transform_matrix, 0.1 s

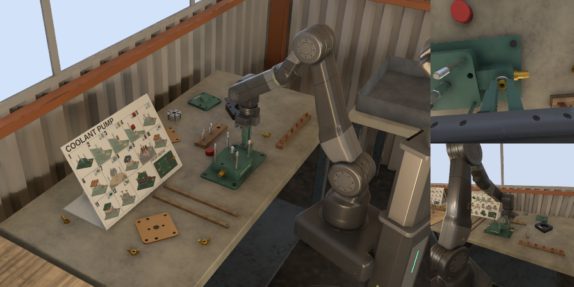R 513 33 77, 0 1 -100, 31 -95 -1, 14. Base. Camera -678 1226 1169, 63 -55 -55, -65 -76 1
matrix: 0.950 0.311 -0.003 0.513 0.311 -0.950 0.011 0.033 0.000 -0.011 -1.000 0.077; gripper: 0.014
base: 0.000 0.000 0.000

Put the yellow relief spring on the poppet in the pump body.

matrix: 0.950 0.311 -0.003 0.512 0.311 -0.950 0.010 0.033 0.001 -0.011 -1.000 0.077; gripper: 0.026
